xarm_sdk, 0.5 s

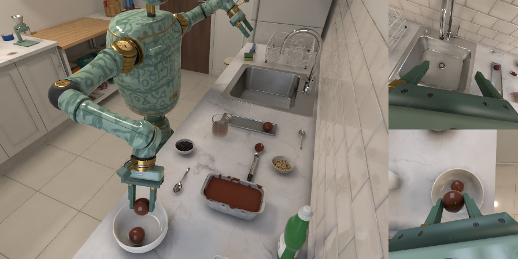R 386 -660 115, 10 -41 -91, -97 -24 0, 48. L 417 381 330, 71 6 -70, 8 -100 0, 110. Base. Camera 687 -973 716, -31 72 -62, 91 40 0
right.set_servo_cartesian([386.5, -659.9, 114.8, -179.7, -25.1, -76.5])
right.set_gripper_position(368)
left.set_servo_cartesian([416.5, 380.9, 330.0, -179.9, -45.4, 4.7])
left.set_gripper_position(850)
base.move(0.0, 0.0, 0.0)

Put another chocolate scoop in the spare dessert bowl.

right.set_servo_cartesian([398.1, -650.5, 33.0, -179.7, -25.6, -76.5])
right.set_gripper_position(358)
left.set_servo_cartesian([416.7, 380.9, 330.0, -179.9, -45.4, 4.7])
base.move(0.1, 0.0, 0.0)
